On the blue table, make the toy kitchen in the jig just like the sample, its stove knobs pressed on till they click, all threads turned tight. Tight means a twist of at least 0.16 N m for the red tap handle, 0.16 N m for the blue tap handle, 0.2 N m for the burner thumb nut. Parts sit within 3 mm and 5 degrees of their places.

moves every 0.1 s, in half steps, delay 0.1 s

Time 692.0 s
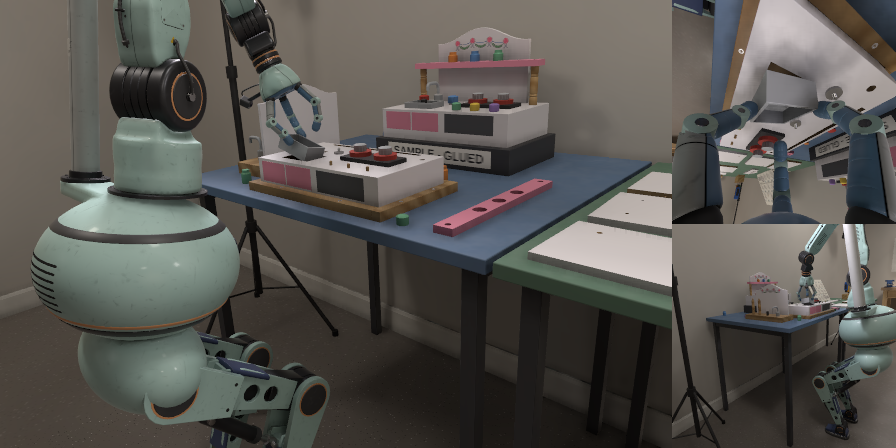C519 R481544532538592487569482570063t500459647i537524647m469512645e438422485

R504502499502502511500
R503504497504502513500
R504506499505504514500
R506504497505504514500
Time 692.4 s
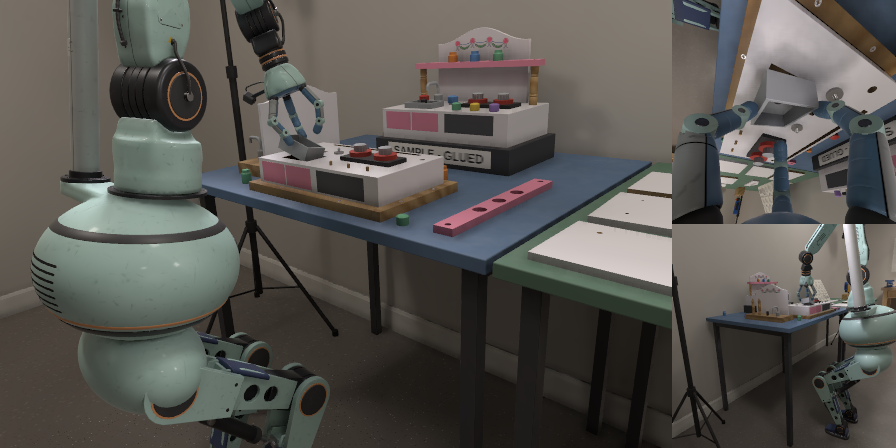C519 R482544532529595488572486568063t500459647i537524647m469512645e438422484

R506504497505504514500
R504506499505504514500
R504506499506504516500
R506506497506502516500
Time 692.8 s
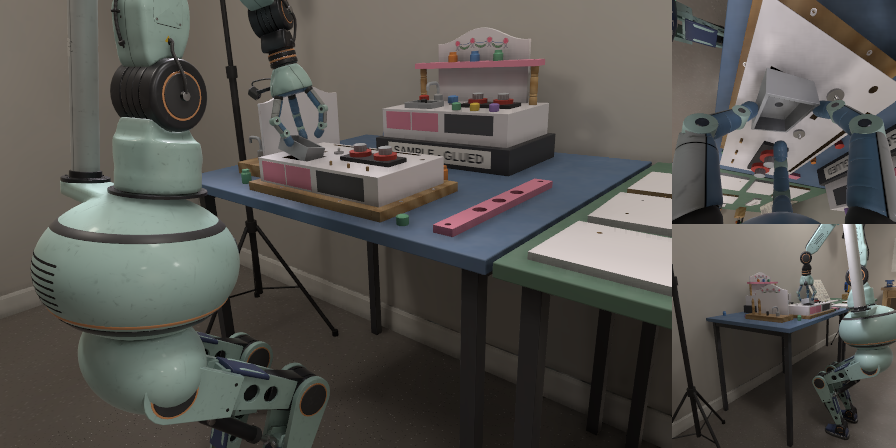C519 R482545531518598491575492565063t500459647i538523647m469512645e438422485

R507506499505502514500
R506506500506504513500t500496500
R504506499506504513500t500492500
R504504499505504512500t500491500
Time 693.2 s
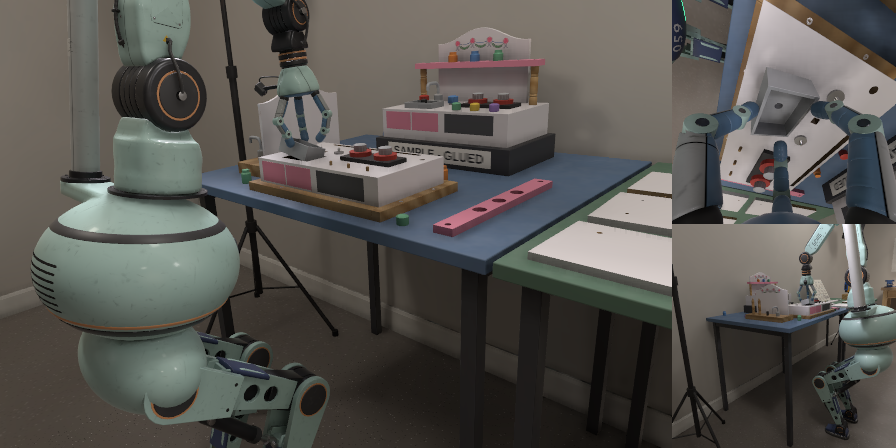C519 R483547531507600495578498563061t500459647i536522647m469512645e439422487

R503504500504502510500t500496500i498498500
R501502499503502506500t500502500
Rt500505500
hold
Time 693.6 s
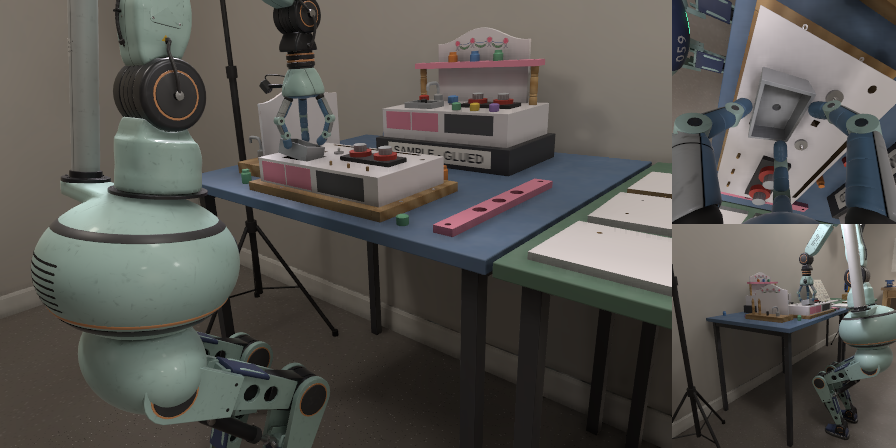C519 R484547531499600498579502561064t500452647i534520647m469512645e441423489

hold
R499488499t500499500i493496500m507502502
R497476497i490494500m510500502
R496474496i490494500m510498501
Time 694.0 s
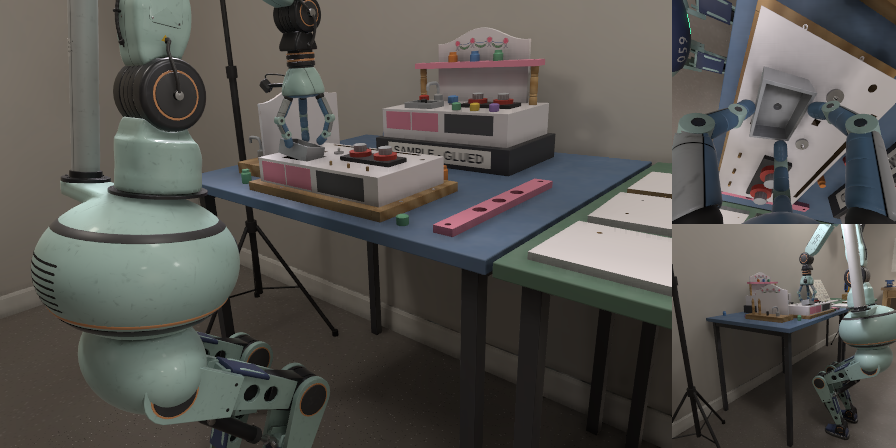C519 R483546531499600498579502561060t500455647i533519647m470513645e440422488

R496480496t500501500i490495500m505498500
R497488497500498503500t500501500i495497500m504498500
R496496496501494507500i499500500m501500500
R496500496501494510500t500509499i491495496m511494496
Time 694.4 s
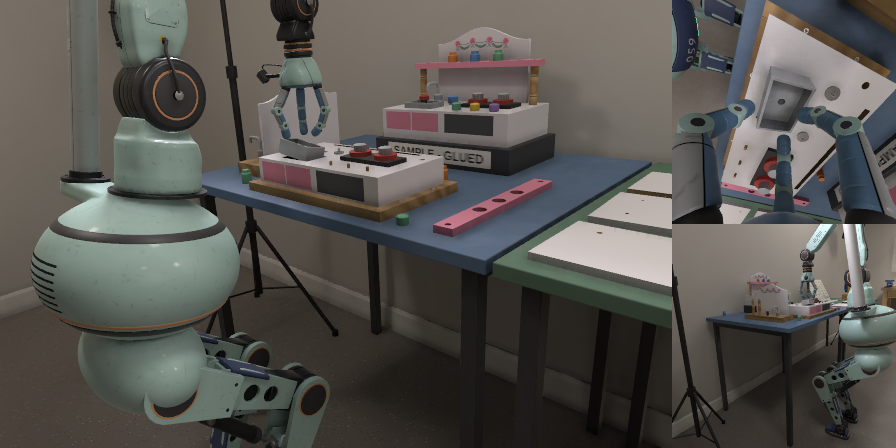C519 R483542530499600498579502562046t500455647i521512647m479512647e437422485

R495500494499492511500t500505500i498499500m501500500
R493502493499490511500t500512500
R493502493499490511500t500511501
R495502491499490514500t500512500
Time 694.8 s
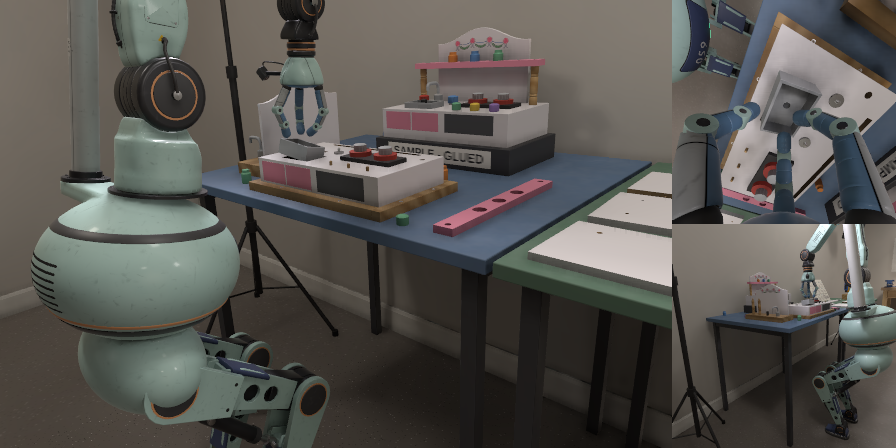C519 R481542529491600499574508566036t500462647i518511646m483510646e438422486

R493504493501490513500i499499499m501499499
R495506494501492513500t500508497i489494495m511494495
R495506494499492511500t500505500i501500500m499500500
R496506496500492508500t500505498i495497498m505497498
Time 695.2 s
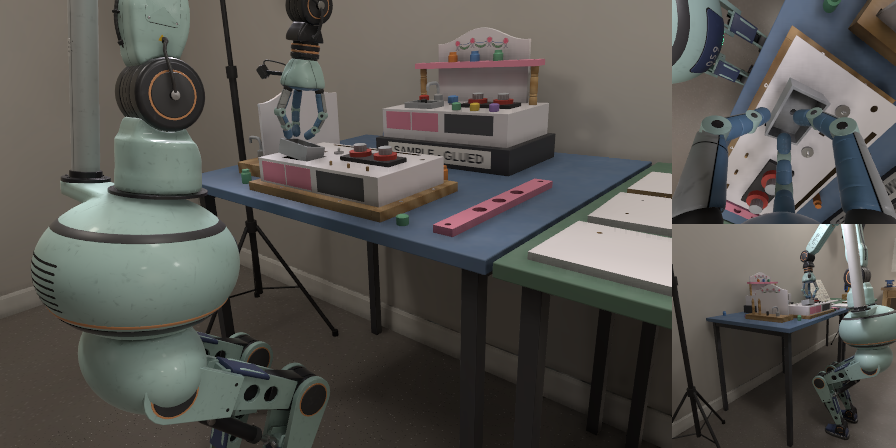C519 R479543527481598498568515571025t500475646i516509645m484509645e440422488

R496506496500494508500t500500501i506503502m494503502
R499504496500496506500
Ri505503502m495503502
Rt500500501
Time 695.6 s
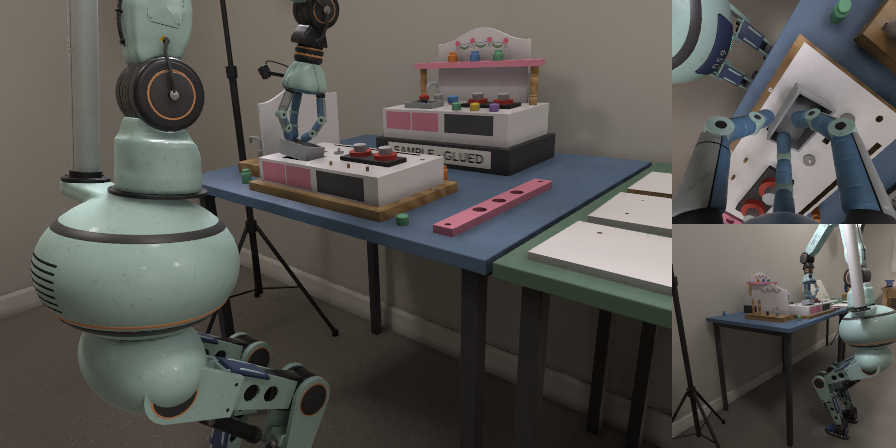C519 R479544526476597497564519575024t500478646i517510645m483510645e443423490

hold
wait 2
R497506500t500501500m501500500
R496512501t500506498i494496498m506496498
R496514501t500503500i497498500m503498500
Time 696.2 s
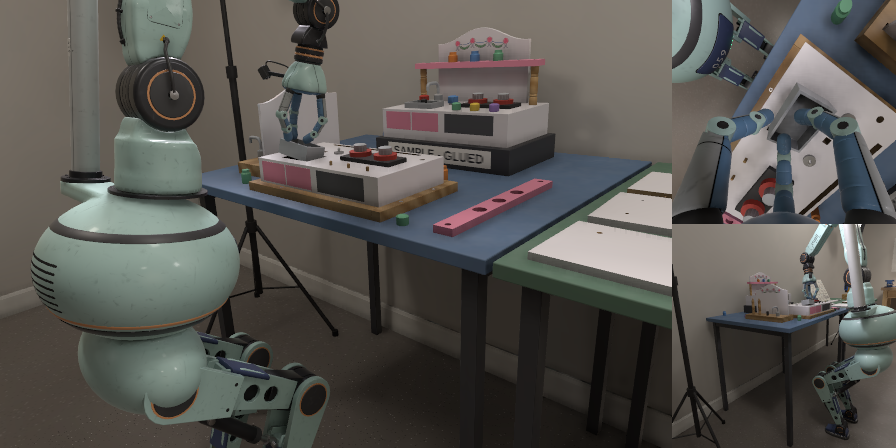C519 R478544526476597497564519575028t500478647i519511646m481511646e443423490

R497516500t500507497i491495496m508495496
R497514500t500499501i501501501m499501501
R497512500i502501501m498501501
R497508500
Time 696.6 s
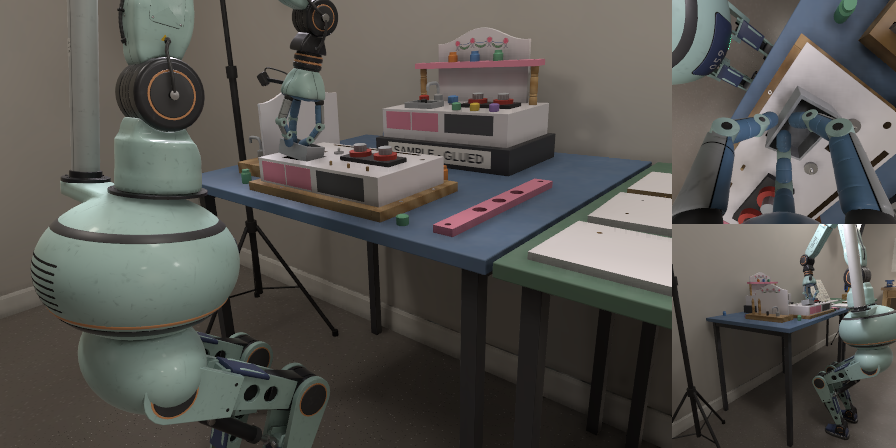C519 R478547526476597497564519575015t500484645i513507644m487507644e444424492

R497506500
hold
hold
hold
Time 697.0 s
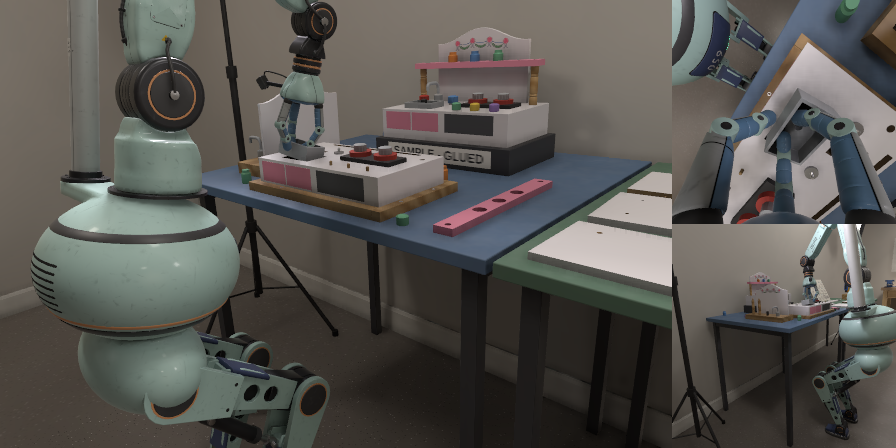C519 R477549526476597497564519575022t500481647i516509646m484509646e445424492

Rt500505500i496498500m504498500
hold
Rt500506500i496498500
Rt500505500i496498500m504498500
Rt500505500i496498500m504498500
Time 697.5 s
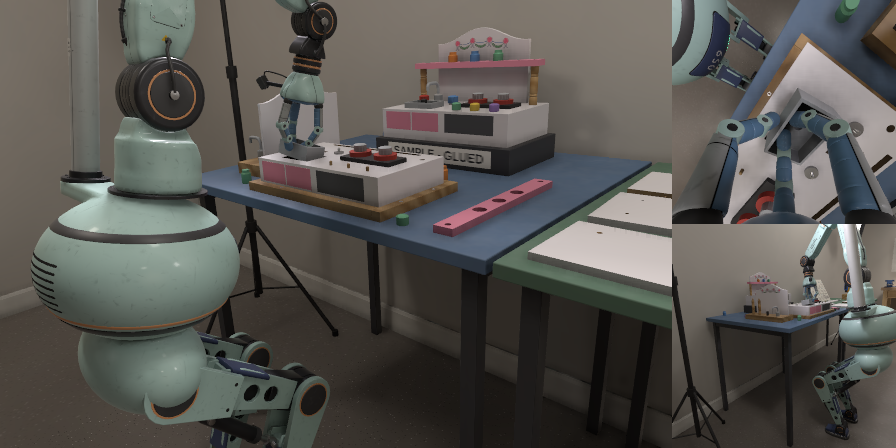C519 R477549526476597497564519575012t500487647i513507646m487507646e445424492

Rt500506500i496498500m504498500
Rt500500499i496497500m504497500
Ri500499500m504497500
Rt500510495i492494495m508495495
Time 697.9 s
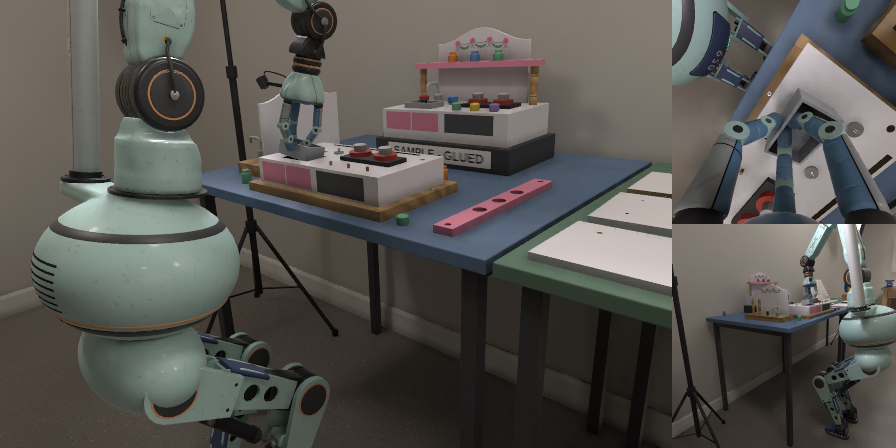C519 R477549526476597497564519575006t500488647i509506647m491506647e445424492

Rt500518491i484490489m515491489
Rt500523487i478487483m520487483
Rt500521488i480486484m517486485
hold
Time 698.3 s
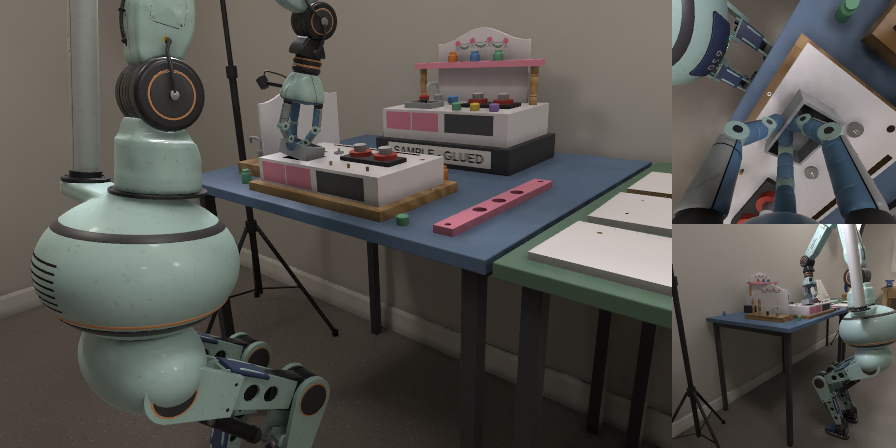C519 R477549526476597497564519575000t500491646i506506645m495505645e445424492

Rt500519489i482485485
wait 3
R503496500
R503494500m516485486
R501494501
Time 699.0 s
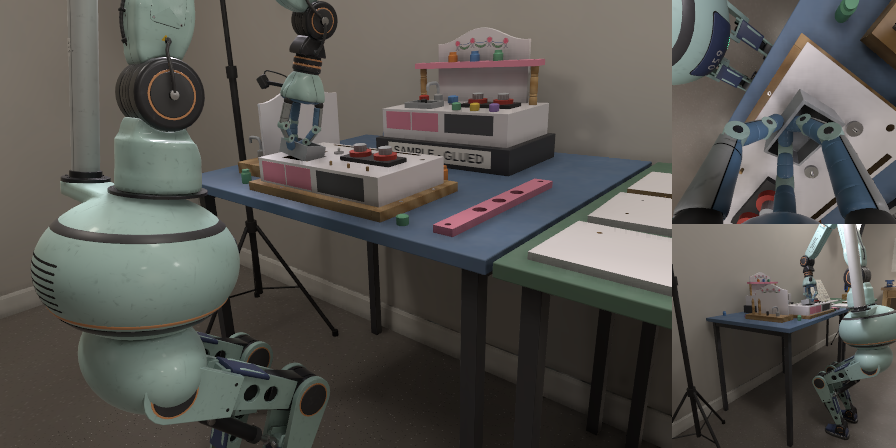C519 R477548526476597497564519575000t500491646i506505645m495505645e445424492

R500494500501500499500i483484485
R499494499502502493500
R497494497501504489500
R496494498501504486500
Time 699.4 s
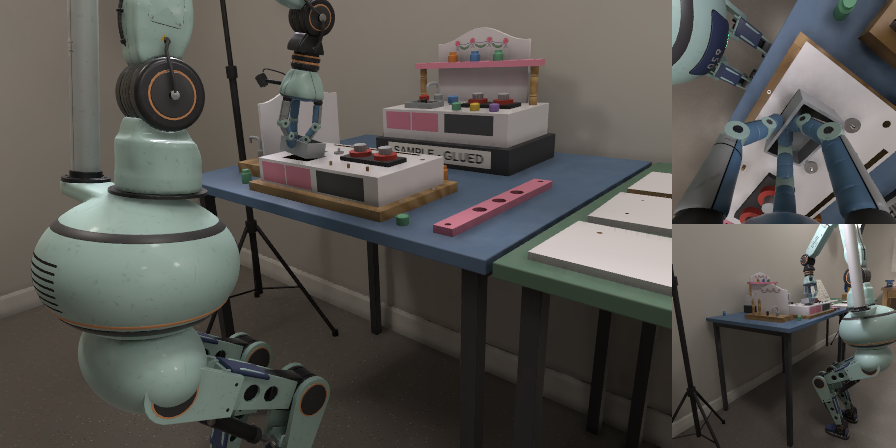C519 R477547526479598498565516574000t500491647i506505645m495505645e443423491

R497496500502504485500
R496500498502506482500t500520488m515484486
R497502497502506482500
R497502497501506483500
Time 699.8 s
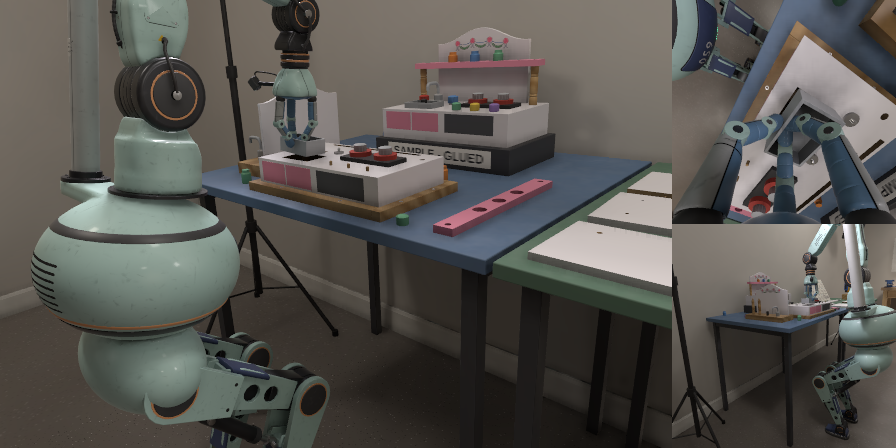C519 R477547525491600499570507571000t500491647i506505645m495505645e438422486

R499504499499504487500i484484486
R500502500500502492500
R500502500502502496500
hold
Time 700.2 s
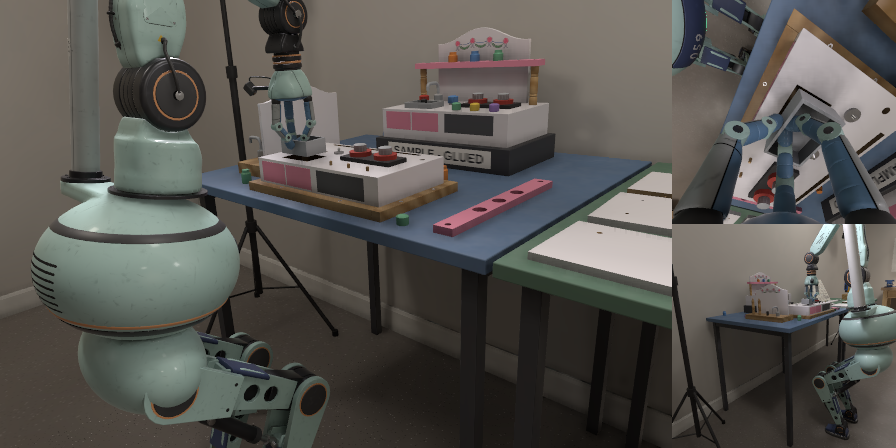C519 R477547525500600500572500570000t500491647i506505645m495505645e435421483

Rm514484487
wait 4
Ri485483486m513484487
hold
hold
R500500500498498504500
R499500501494498511500
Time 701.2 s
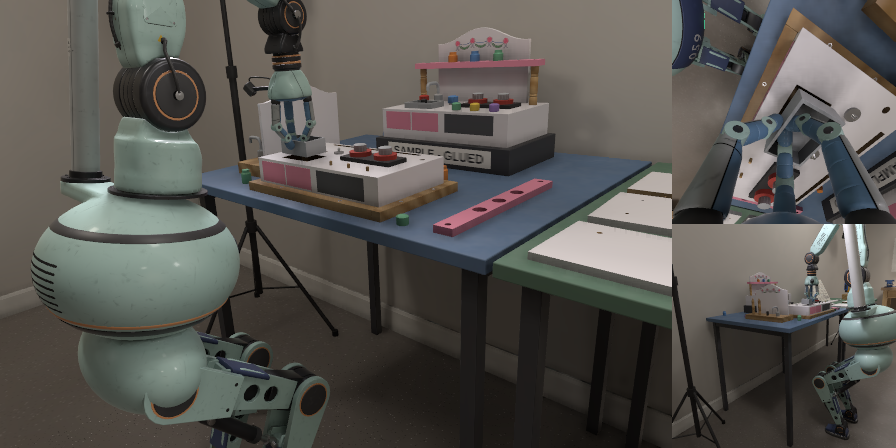C519 R477548525500600500572500569000t500491647i506505645m495505645e435421483

R500502503494498511500
R501504501497498506500
R500506500t500521487i486483486m512484488
R499506499
